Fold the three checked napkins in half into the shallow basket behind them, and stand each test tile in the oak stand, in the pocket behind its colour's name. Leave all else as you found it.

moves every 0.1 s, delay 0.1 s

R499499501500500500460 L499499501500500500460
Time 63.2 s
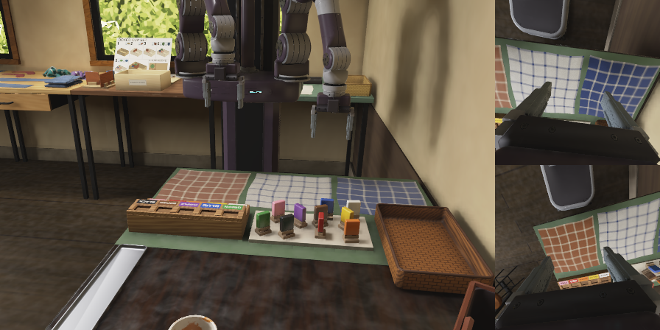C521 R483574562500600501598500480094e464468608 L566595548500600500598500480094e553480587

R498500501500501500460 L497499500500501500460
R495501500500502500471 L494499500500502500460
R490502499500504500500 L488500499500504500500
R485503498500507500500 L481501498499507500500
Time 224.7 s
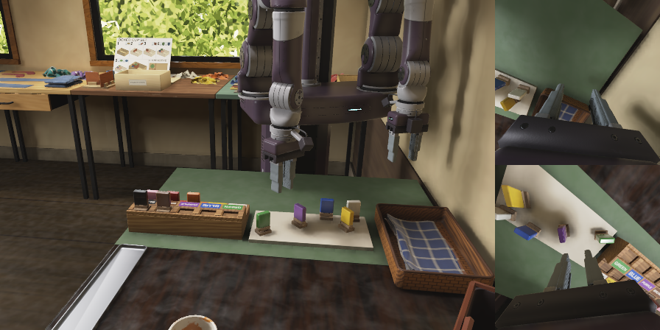C521 R523608482499600500422499437028e522481490 L608600512500600500599500516050e606476532

R527510494500507499500
R519511494500504499500
R509509497
R503505499
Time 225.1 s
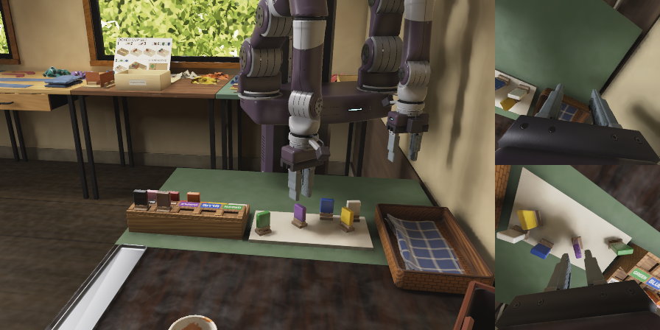C521 R534612479499600500416499446028e531485488 L608600512500600500599500516050e606476532

R501501500
hold
hold
hold
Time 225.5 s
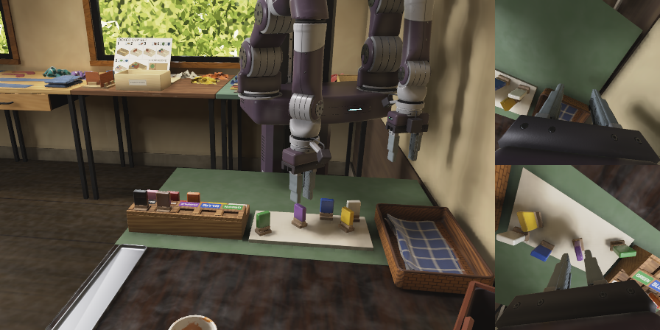C521 R535613479500600500416500446028e532487488 L608600512500600500599500516050e606476532

hold
hold
R499500501
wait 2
R499500501
R499502501
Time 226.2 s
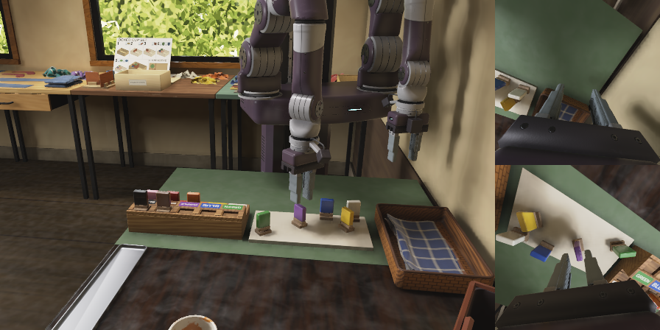C521 R534614479500600500416500446028e531487488 L608600512500600500599500516050e606476532

R499505500500499500500
R499508500500498500500
R499510501
R499511501
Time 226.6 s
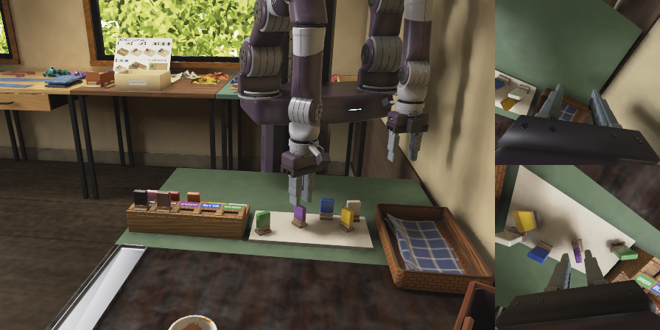C521 R534616479500600500417500445028e531489487 L608600512500600500599500516050e606476532

R499512501
R499511500
R500508500
R500505500
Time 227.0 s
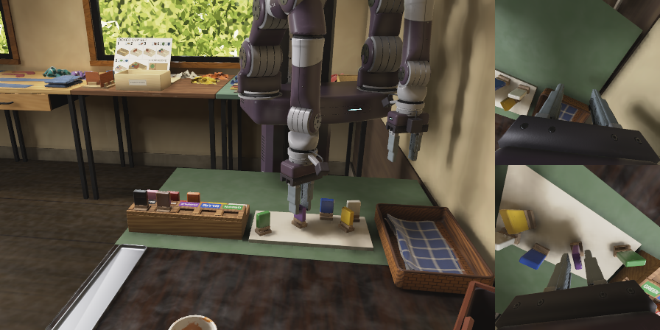C521 R534622479500600500417500444028e531495487 L608600512500600500599500516050e606476532

R500502501
hold
hold
hold
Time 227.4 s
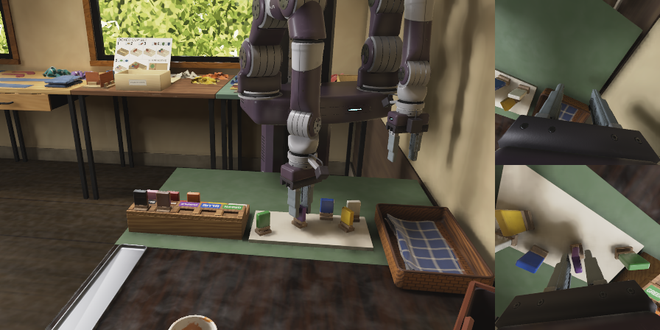C521 R534623479500600500417500444028e531496487 L608600512500600500599500516050e606476532

R500499501500500500496
hold
R500500501500500500496
hold
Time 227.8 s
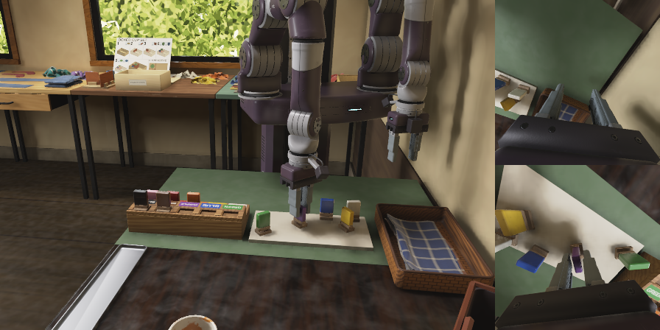C521 R534623479500600500417500444020e531496487 L608600512500600500599500516050e606476532

R499499501499500500496
hold
R500499501500500500496
hold
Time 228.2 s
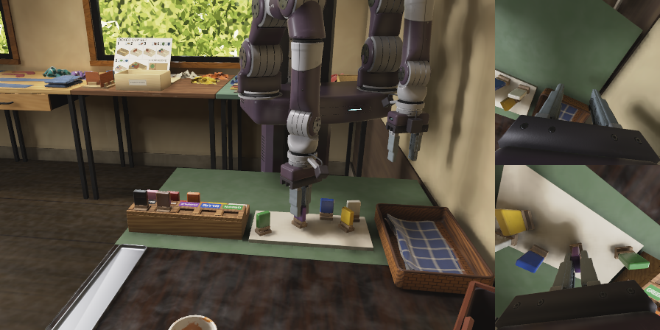C521 R534623479500600499417500444016e531496488 L608600512500600500599500516050e606476532

R500500500500500500497
hold
R500500501500500500497
R500500501500500500497
R500500501500500500497
R500500501500500500497
R500500501500500500497
R500500501500500500497
R500500501500499500497
R500500501500499500497
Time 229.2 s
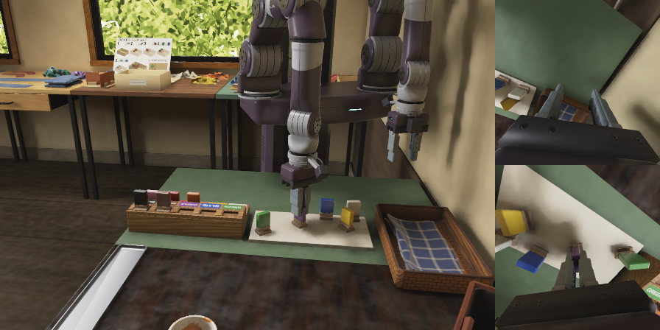C521 R534623479500600500417500444012e531496488 L608600512500600500599500516050e606476532

R500500501500500500497
R500500501500500500497
R500500501500500500497
R500498501500500500497
R499493501500500500497
R499486501500500500497
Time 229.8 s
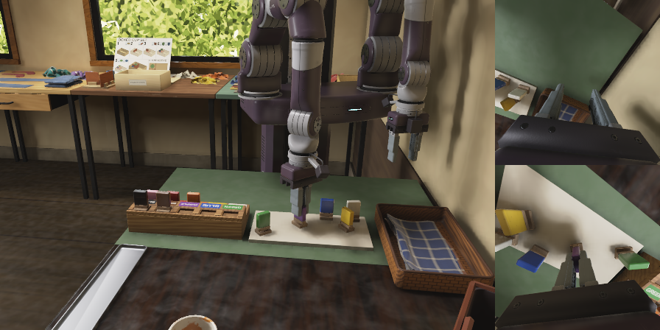C521 R534623479500600500417500444012e531496488 L608600512500600500599500516050e606476532

R500477500500500500497
R499470500500499500497
R497465501500496500497
R491464502501493500497e487469520 Le500501502
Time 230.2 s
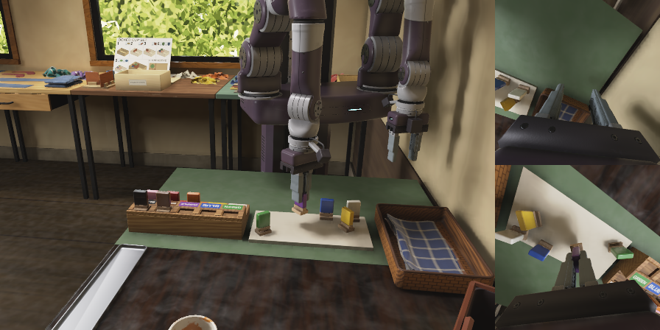C521 R534612479500600499418500443012e531487488 L608600512500600500599500516050e606476532

R479470500501489500497e477475520
R466481502502487502505e472486518
R451485499501483504500e466489509 Le500498498
R447494498500483503500e464495501
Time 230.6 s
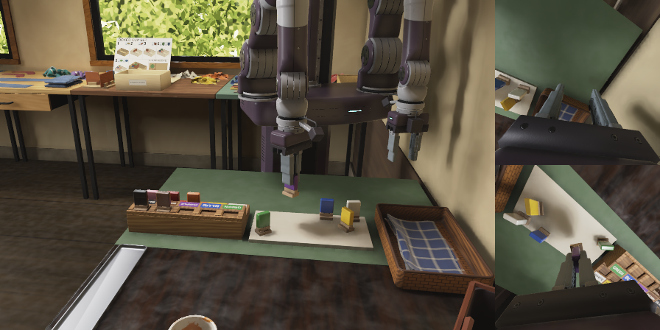C521 R528602479502600499426501433012e523476494 L608600512500600500599500516050e606476534

R452500498500483501500e466500497
R455500498500483501500
R454499499500482501500
R454499500500483501500
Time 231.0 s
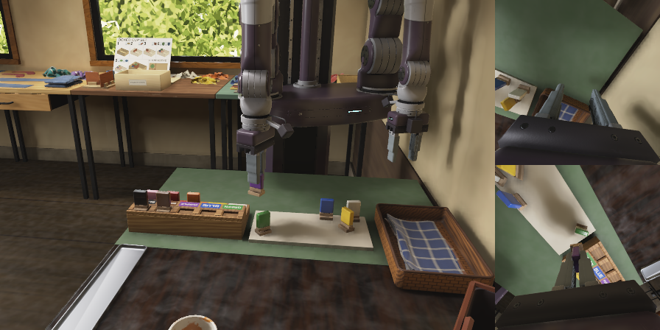C521 R504600477501600500448500414012e507475495 L608600512500600500599500516050e606476533

R454500499500483501500
R455501499500484501500
R455501499500485501500
R455501499500487502500
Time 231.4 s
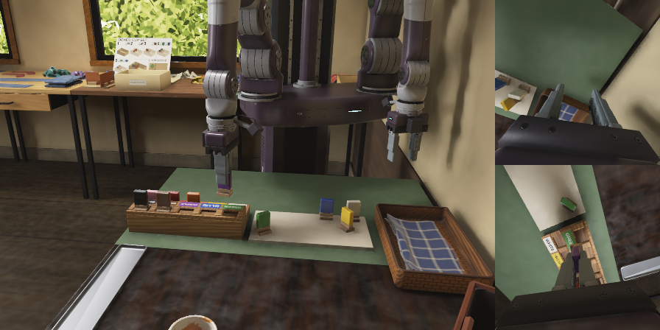C521 R485601477501600500471500404012e493476496 L608600512500600500599500516050e606476533

R458502499500489502500
R462505499500492501500
R470511499
R480514499
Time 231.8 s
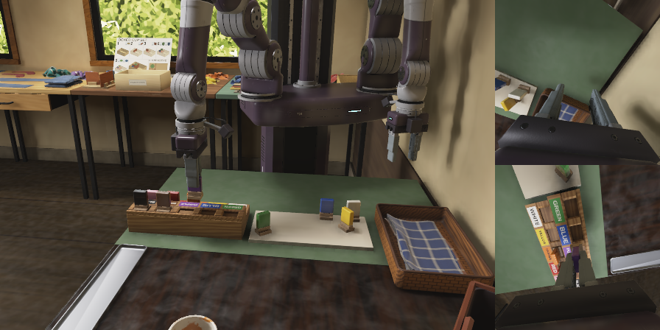C521 R468603476501600500485500401012e482479498 L608600512500600500599500516050e606476533

R490513500
R497509501
hold
R501500501
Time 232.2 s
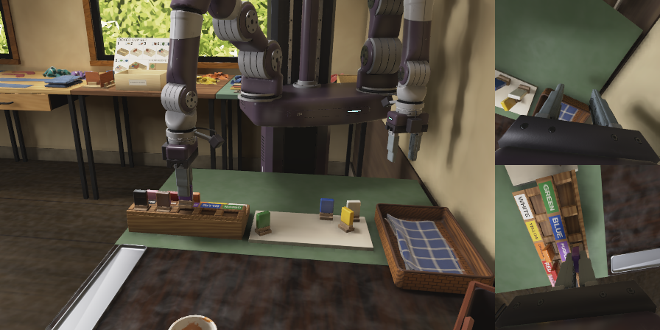C521 R464608476500600500485500401012e477484495 L608600512500600500599500516050e606476533

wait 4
R501498501
hold
hold
R501499501
hold
R500501501
R500503501
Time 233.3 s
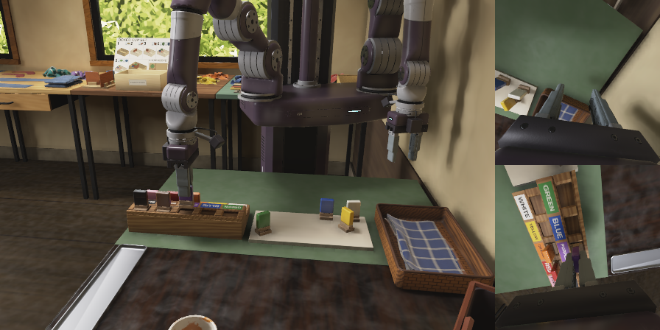C521 R464608476500600500485500401012e477485495 L608600512500600500599500516050e606476533

R500505501
R500506501
R500507501
R501507501
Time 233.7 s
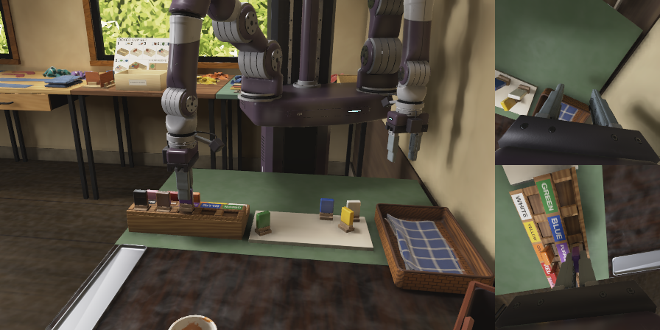C521 R464610476500600501485501401012e476487494 L608600512500600500599500516050e606476533

R501506501
R502504501
hold
hold
